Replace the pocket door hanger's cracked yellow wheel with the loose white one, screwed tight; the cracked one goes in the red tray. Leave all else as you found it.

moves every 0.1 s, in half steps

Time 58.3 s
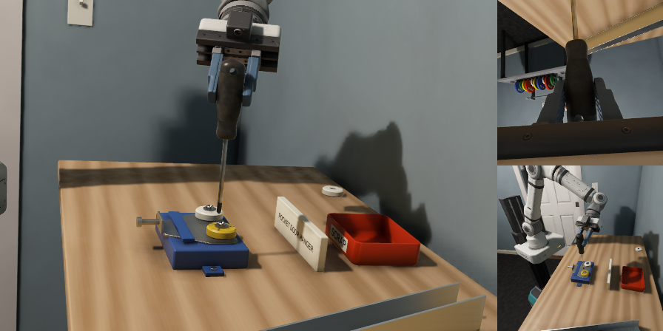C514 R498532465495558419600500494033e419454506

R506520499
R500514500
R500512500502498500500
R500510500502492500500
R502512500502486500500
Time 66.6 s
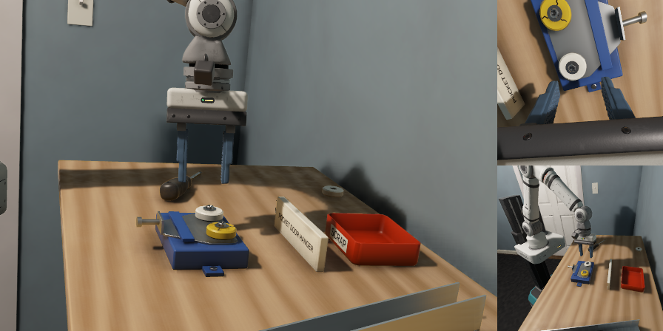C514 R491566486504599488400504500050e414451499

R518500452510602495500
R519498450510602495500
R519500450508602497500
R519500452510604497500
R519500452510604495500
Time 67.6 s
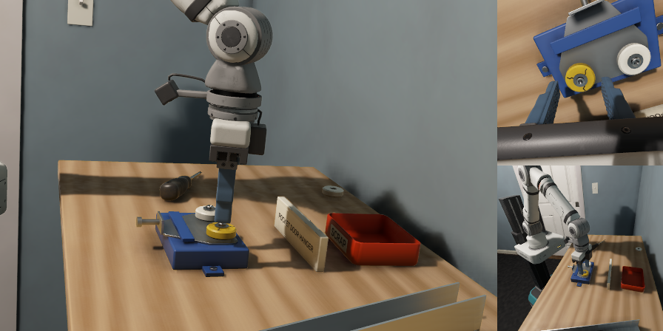C514 R499572466500600500502500600050e425459487

R500524502500518500500
hold
hold
hold
hold
R500502498500498500460
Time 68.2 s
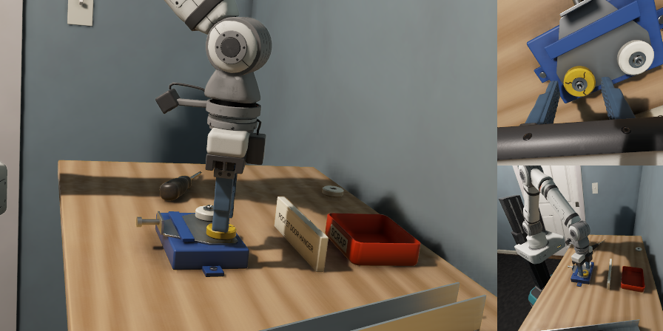C514 R499574467500600500507500600050e426460486

R498504498500498500460
R498502498500492500460
R500500500500478500460
R500498500500438500500
R500500500500400500500
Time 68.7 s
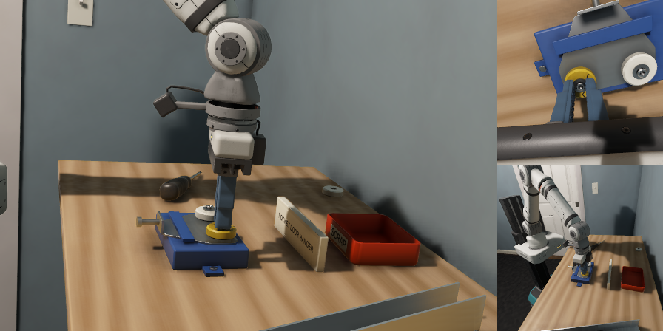C514 R499574467500600500478500598010e426460486

R500500500500378500500
R500500500500372500500
R500500500500370500500
R500500498500370500500
R500500498500370498500
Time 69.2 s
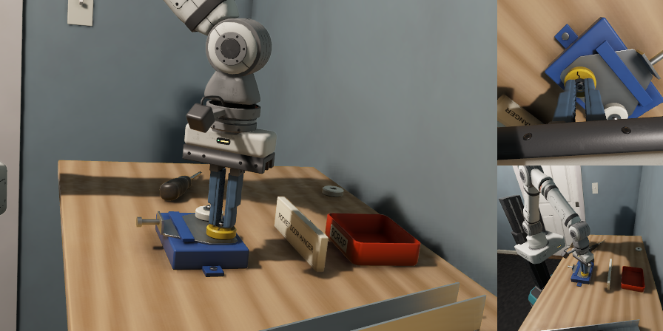C514 R499574467500600500403500523010e426460486

R500500498500372498500
R500500498500372500500
R500500498498372500500
R500500498498370500500
R500500498500370500500
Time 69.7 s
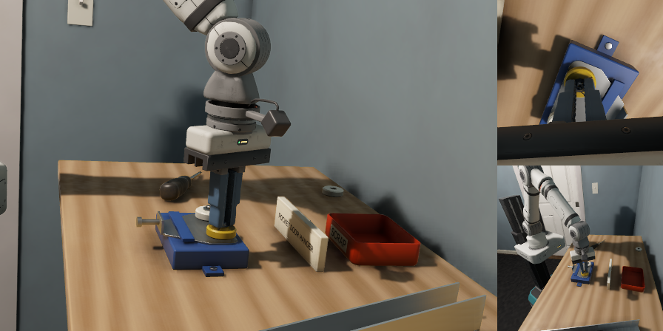C514 R499574467500600500437500422010e426460486

R500500498500370500500
R502500500500372498500
R502500500500372498500
R502500500500370500500
R502500500500370500500
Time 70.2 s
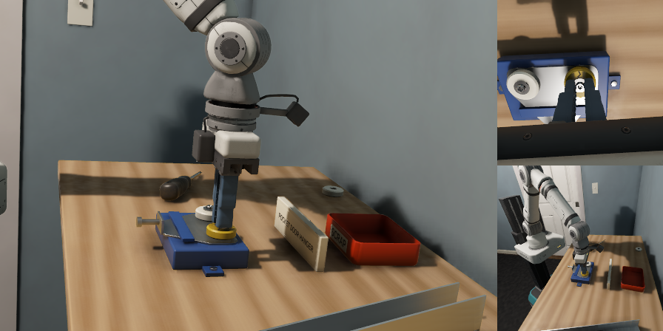C514 R499574466500600500543500410010e426460486

R502500500500372498500
R500500500500372498500
R500500500500370498500
R500500500500370500500
R500500500500372500500
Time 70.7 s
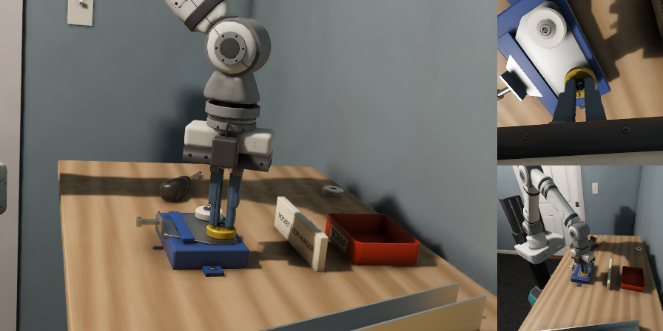C514 R499574466500600500600500499010e426460486

R500498500500372500500
R500498500500370498500
R500496500500370498500
R500496500500380500500
R500494500500422500500
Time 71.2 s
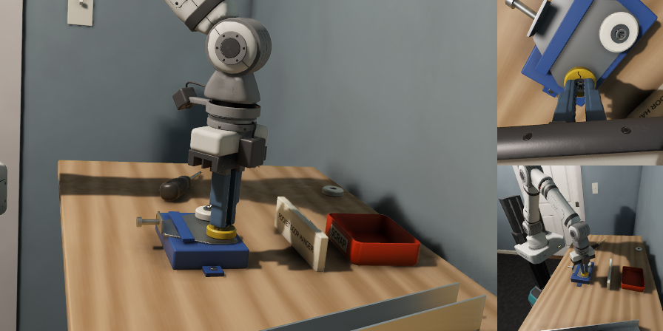C514 R499574466500600500556500583010e426460486

R500494500500466500500
hold
hold
R500500500
hold
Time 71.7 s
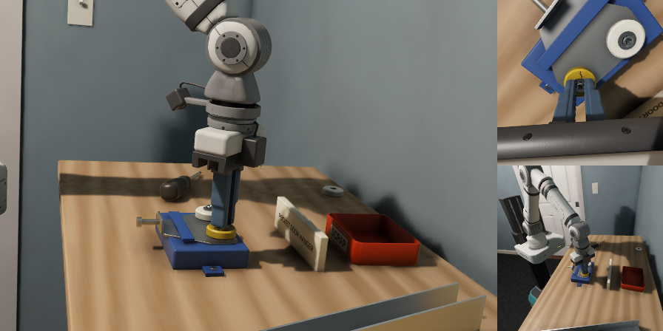C514 R499574466500600500543500590010e426460486

hold
hold
R500498500500508500513
R500496500500522500500
R500496500500562500500
R500496500500602498500
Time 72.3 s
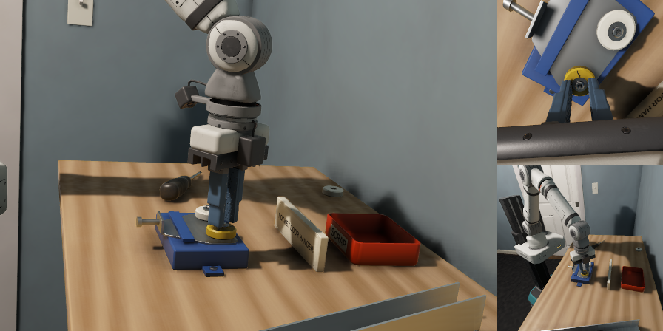C514 R499574466500600500559500581019e426460486

R498498500500624500500
R498500500500628500500
R500500500500630500500
R500500500500630500500
R500500500500628500500
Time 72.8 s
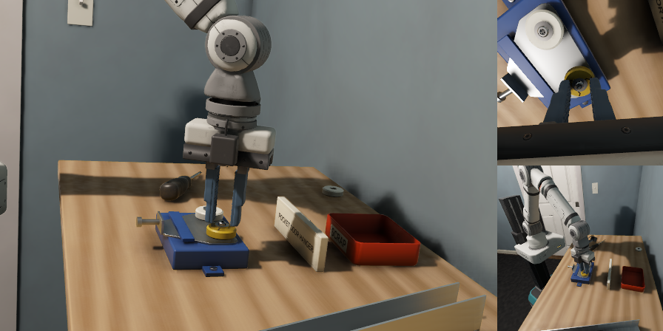C514 R499573466500600500596500473023e426460487

R500500500500628500500
R500500500502628500500
R500498500502630500500
R498500500500630500500
R498500500500630500500
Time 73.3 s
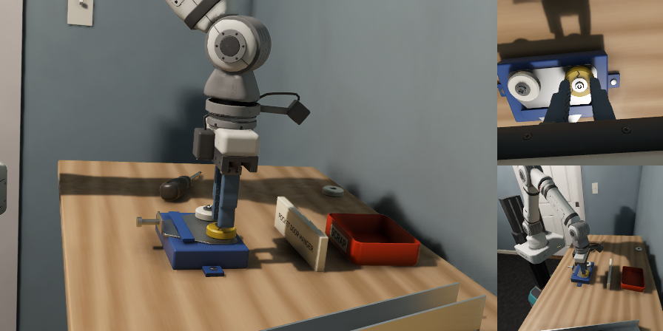C514 R499574466500600500517500401023e426460486

R500500500500628500500
R500498500500628500500
R500500500500628500500
R500500500502630500500
R500500500502630500500
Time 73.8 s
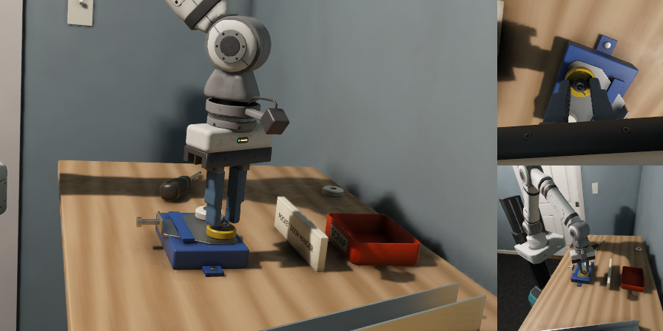C514 R499574466500600500419500442023e426460486

R500498500500630500500
R500498500500628500500
R500500500500628500500
R500502500500628500500
R500504500500630500500
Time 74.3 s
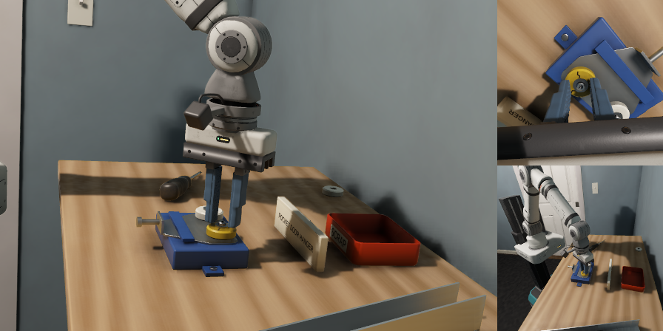C514 R499574466500600500412500548023e426460486

R500502500500630500500
R498500500500630500500
R498500500500628500500
R500500500500620498500
R500500500500580498500
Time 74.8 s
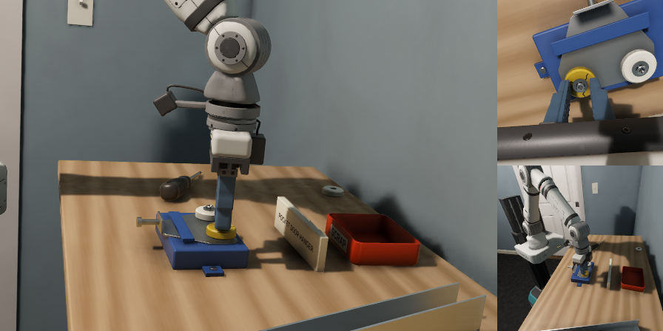C514 R499574466500600500501500600023e426460486

hold
hold
hold
R500500500500492500485
R500498500500478500500
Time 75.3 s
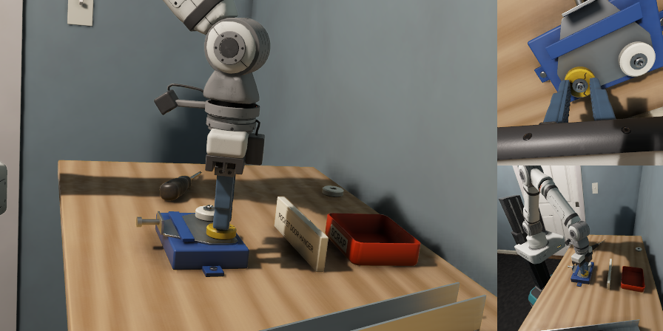C514 R499574467500600500504500600022e426460486

R500498500500438500500
R500498500500398500500
R500500500500376500500
R500500500500372500500
R500500500500372500500
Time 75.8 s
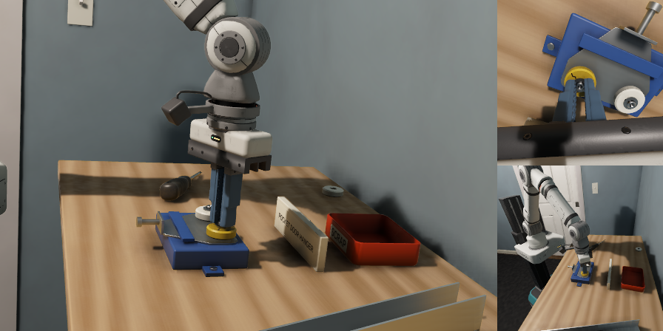C514 R499574467500600500430500572010e426460486

R500500498500370500500
R500500498498370500500
R500500498498370500500
R500500498500372500500
R500500498500372500500
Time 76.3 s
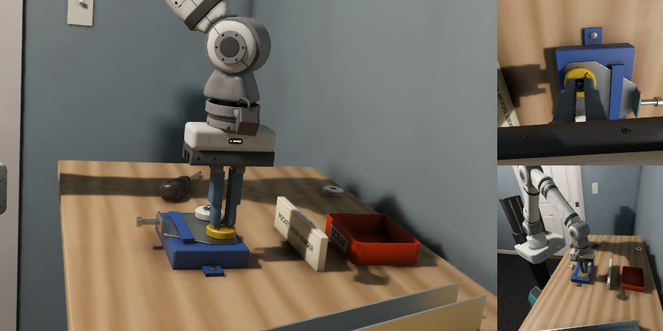C514 R499574467500600501409500458009e426460486

R500500498500372500500
R500500498498370500500
R500500500498370500500
R500500500500370498500
R500500500500372500500
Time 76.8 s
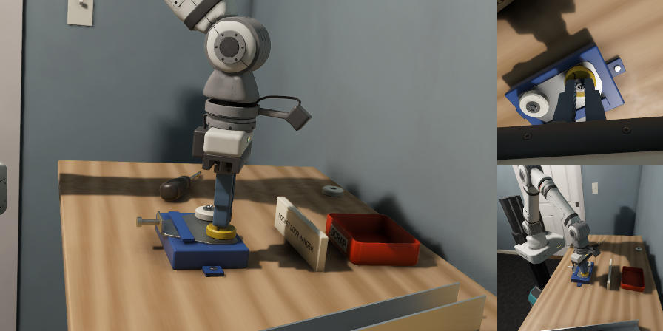C514 R499574467500600500499500400009e426460486

R500500500500372500500
R500500500498370500500
R500500500500370500500
R500500500500370500500
R500500500500372500500
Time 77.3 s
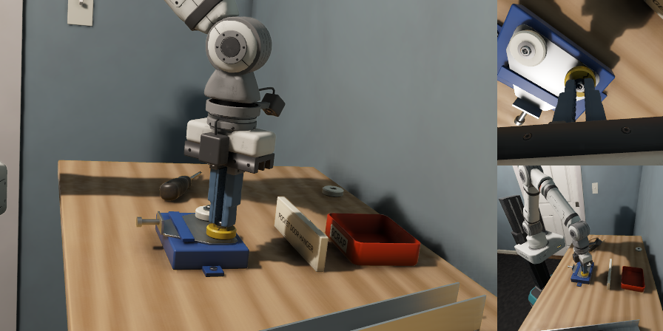C514 R499574466500600500590500456009e426460486

R500500500500372498500
R500500500500370498500
R500498500500370500500
R500498500498370500500
R500496500500372500500
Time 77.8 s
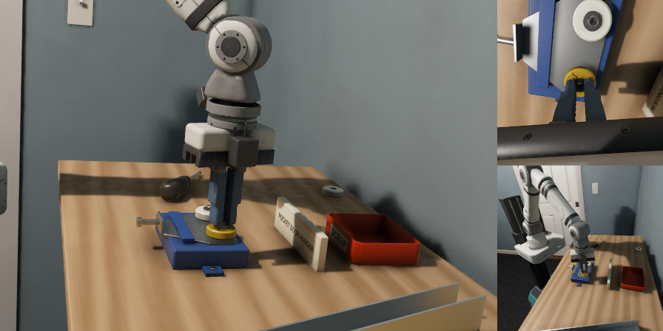C514 R499574466500600500579500562009e426460486

R500496500500380500500
R500496500500420500500
hold
hold
hold
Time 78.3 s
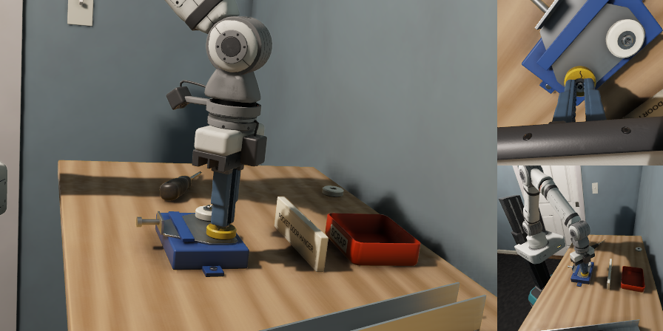C514 R499574466500600500543500590009e426460486

R500496500500508500513
R500496500500522500500
R500496500500562498500
R498498500500602500500
R498500500500624500500
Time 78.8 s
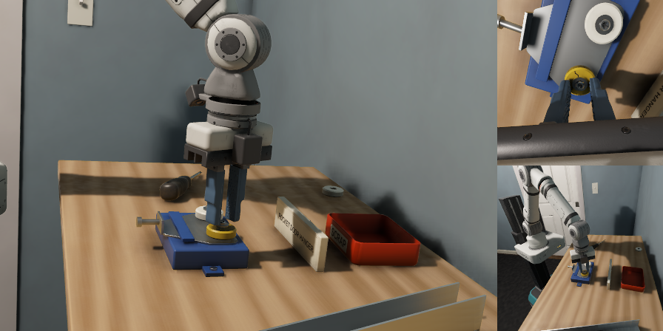C514 R499573466500600500574500567022e426460487

R500500500500628500500
R500500500500628500500
R500500500500628500500
R498500500500630500500
R498500500500630500500
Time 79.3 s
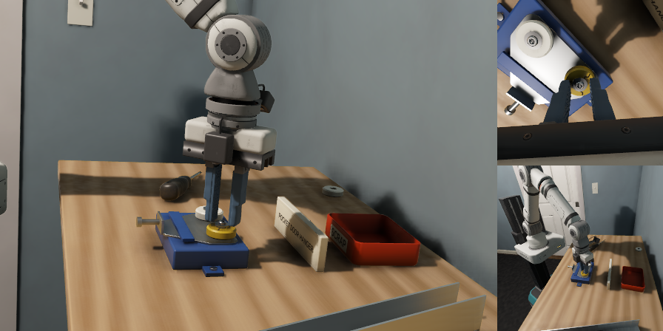C514 R499573466500600500593500462022e426460487

R500500500502630500500
R500500500502628500500
R500500500500628500500
R500498500500628500500
R500498500500630500500
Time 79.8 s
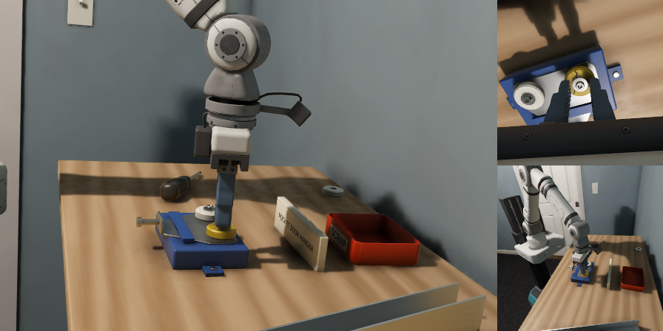C514 R499573466500600500495500400022e426460487

R500500500500630500500
R498500500500628500500
R500500500502628500500
R500500500502630500500
R500500500500630500500
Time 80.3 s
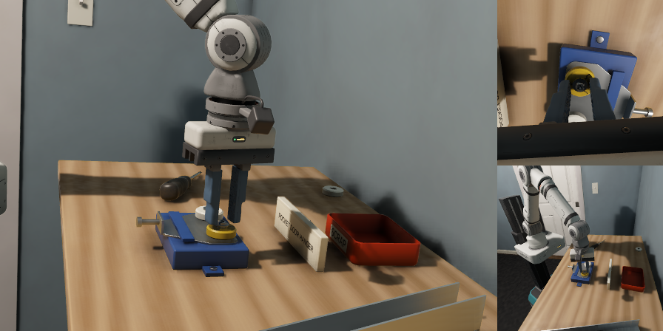C514 R499573466500600500408500462022e426460486

R500500500500628500500
R500498500500628500500
R500502500500630500500
R500504500500630500500
R500504500500628500500
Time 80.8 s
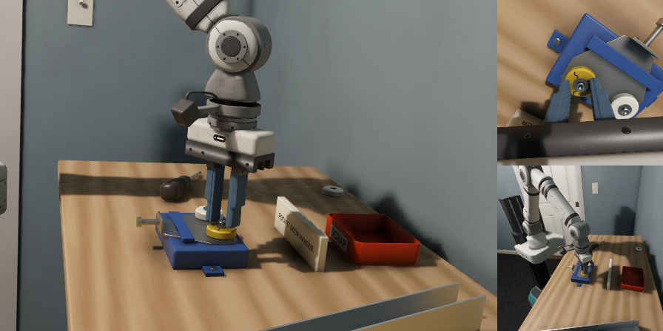C514 R499574466500600500425500566022e426460486

R498500500500628500500
R498498500500630500500
R500498500500622500500
R500500500500580500500
hold
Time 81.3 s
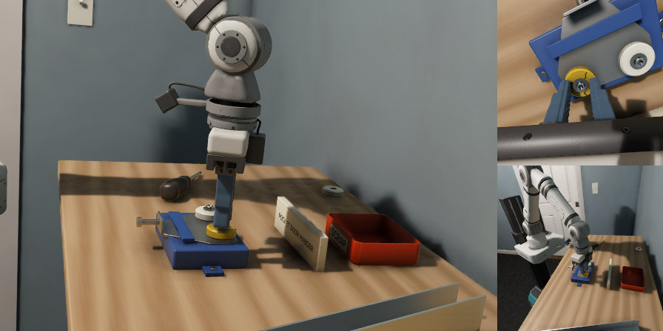C514 R499574466500600500507500600022e426460486

hold
hold
R500498500500492498485
R500498500500478498500
R500498500500438500500
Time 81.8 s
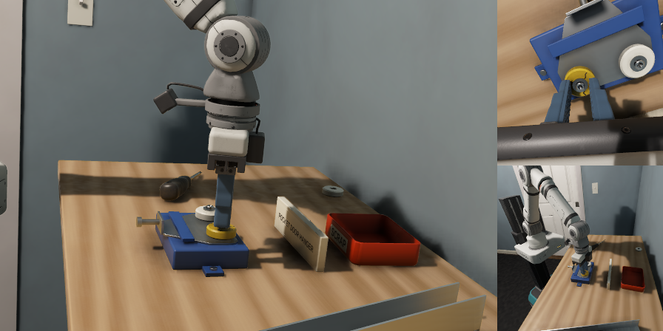C514 R499574466500600500496500600016e426460486

R500500500500398500500
R500500500500376500500
R500500500500372500500
R500500500500372500500
R500500500500370500500
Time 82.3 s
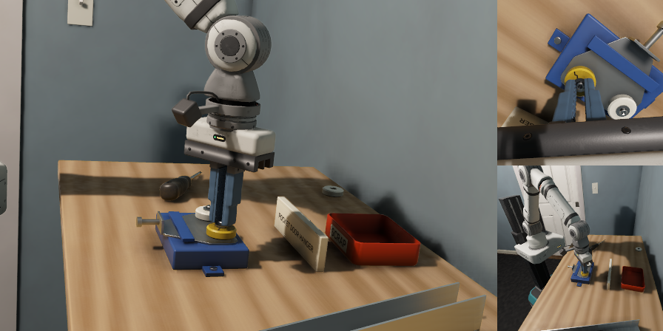C514 R499573467500600500411500545009e426460486

R500500500500370500500
R500500500498370500500
R500500500500372500500
R500500500500372500500
R500500500500372500500
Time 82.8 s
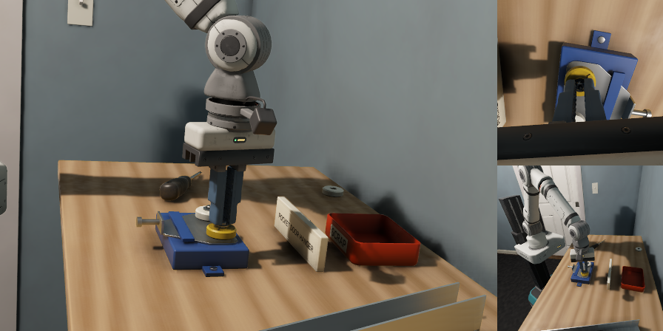C514 R499573467500600500421500439009e426460486

R500500500500370500500
R500500500500370500500
R500500500500370500500
R500500500500372498500
R500500500500372500500
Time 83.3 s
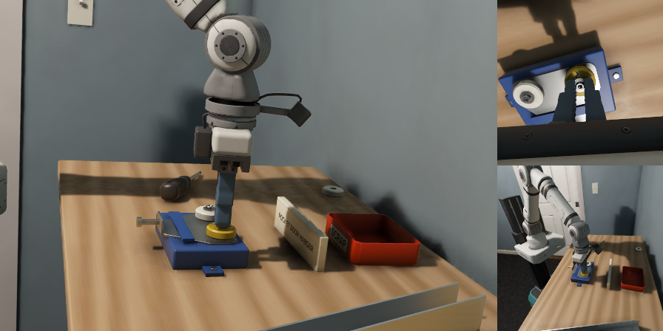C514 R499573467500600500521500402009e426460486

R500500500500370500500
R500500500498370500500
R500500500500370498500
R500500500500372500500
R500500500500372500500
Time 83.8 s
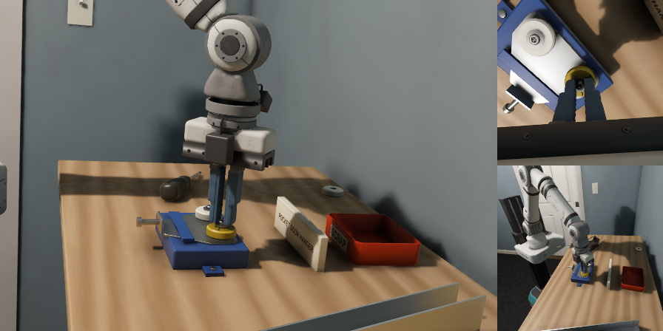C514 R499573466500600500597500476009e426460486

R500500500498370500500
R500498500500370498500
R500498500500370500500
R500496500500372500500
R500496500500380500500
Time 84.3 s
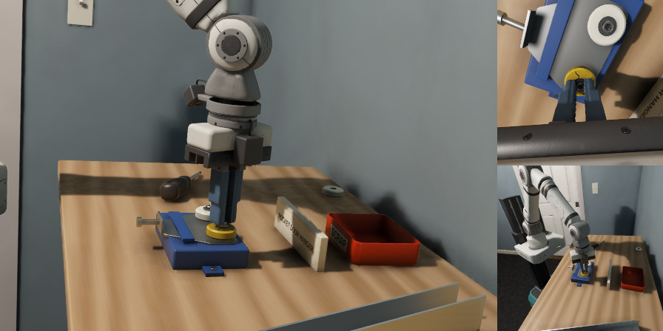C514 R499573466500600500571500570009e426460487

R500496500500420498500
hold
hold
hold
R500500500500500500500
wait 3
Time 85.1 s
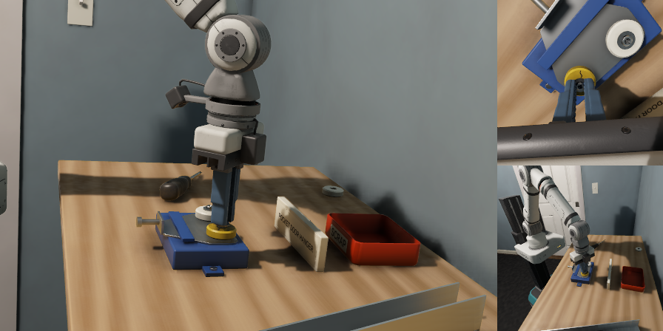C514 R499573467500600500543500590009e426460487

R500498500500508500513
R500496500500522500500
R500496500500562500500
R498498500500602500500
R500500500500624500500
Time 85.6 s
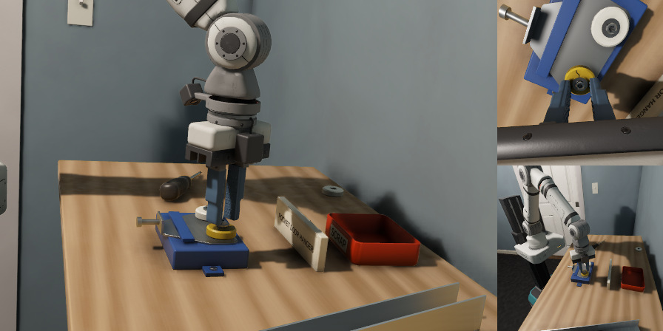C514 R499573466500600500567500575022e426459487

R500500500500628500500
R500500500500628500500
R498500500502628500500
R500500500502630500500
R500498500500630500500
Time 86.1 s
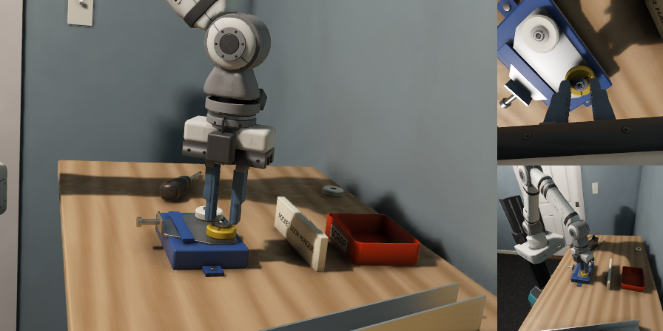C514 R499573467500600500596500473022e426459486

R500500500500630500500
R500500500500628500500
R498500500500628500500
R500500500500628500500
R500500500502630500500
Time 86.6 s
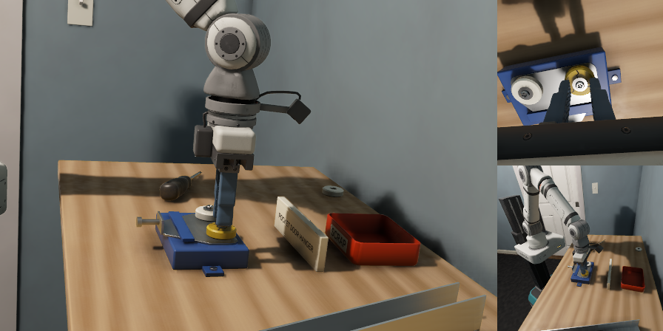C514 R499573467500600499507499400022e426459487

R500498500502630500500
R500498500502630500500
R500498500500628500500
R500500500500628500500
R500500500500628500500
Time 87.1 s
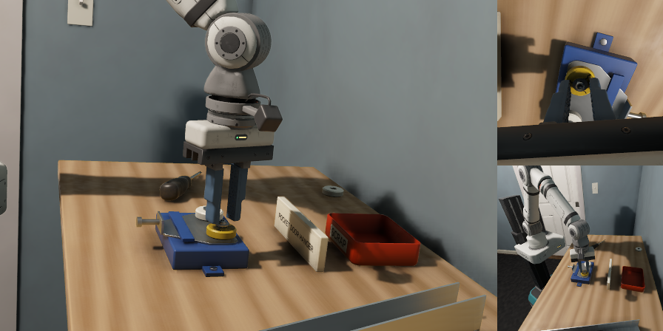C514 R499573466500600500413500451022e426459487

R498500500502630500500
R498500500502630500500
R500502500500630500500
R500504500500628500500
R500504500500628500500
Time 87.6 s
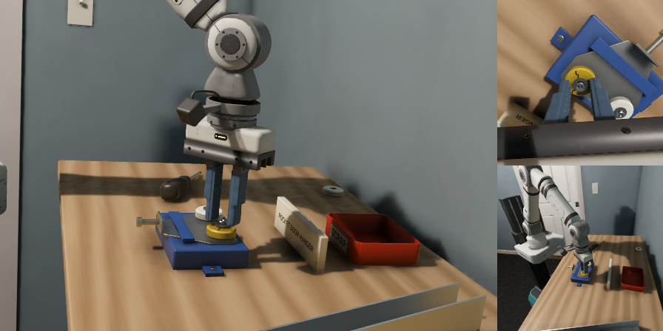C514 R499573467500600500418500558022e426460487

R500500500500628500500
R500498500500630500500
R500500500500622500500
R500500500500580500500
hold
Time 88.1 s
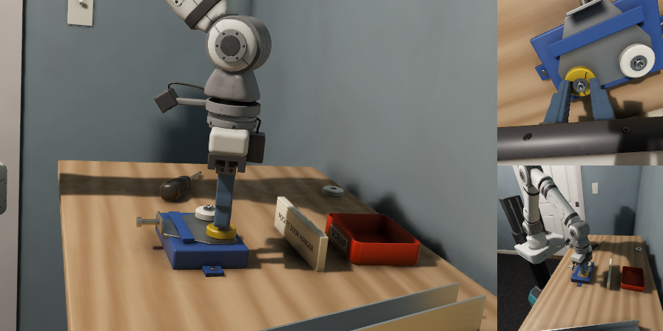C514 R499573466500600500501500600022e426460486

hold
R498498500500500500500
hold
hold
R500500500500492500485
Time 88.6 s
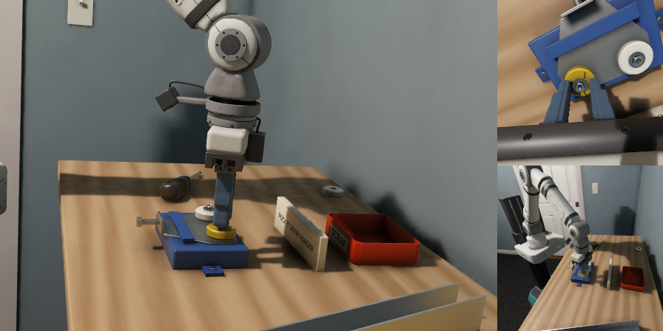C514 R499573467500600500507500600022e426460487

R500500500500478500500
R500500500500438500500
R500500500500398500500
R500500500500376500500
R500500500500372500500
